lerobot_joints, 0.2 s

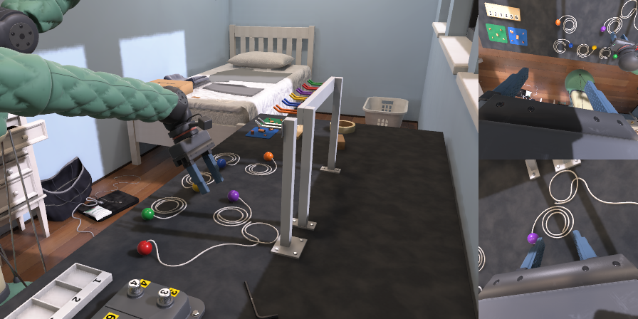R joints 93 5 -108 94 -121 73 -83, 775 228 79, 51 1 -86, 3 -100 1, 56. L joints -8 120 20 104 121 -91 22, 630 554 494, 0 0 -100, 0 -100 0, 110. Torso joints 604. Camera 1239 -480 488, -44 81 -38, 88 48 -1
{"right_j1.pos": 92.6, "right_j2.pos": 4.9, "right_j3.pos": -107.9, "right_j4.pos": 94.1, "right_j5.pos": -121.1, "right_j6.pos": 73.4, "right_j7.pos": -83.0, "right_grip.pos": 51, "left_j1.pos": -8.1, "left_j2.pos": 120.0, "left_j3.pos": 19.6, "left_j4.pos": 104.2, "left_j5.pos": 120.8, "left_j6.pos": -91.3, "left_j7.pos": 22.1, "left_grip.pos": 100, "t1.pos": 604.1}

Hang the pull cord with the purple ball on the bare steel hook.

{"right_j1.pos": 91.6, "right_j2.pos": 0.8, "right_j3.pos": -107.1, "right_j4.pos": 89.0, "right_j5.pos": -119.0, "right_j6.pos": 71.8, "right_j7.pos": -87.2, "right_grip.pos": 51, "left_j1.pos": -8.1, "left_j2.pos": 120.0, "left_j3.pos": 19.6, "left_j4.pos": 104.3, "left_j5.pos": 120.8, "left_j6.pos": -91.3, "left_j7.pos": 22.1, "left_grip.pos": 100, "t1.pos": 604.1}
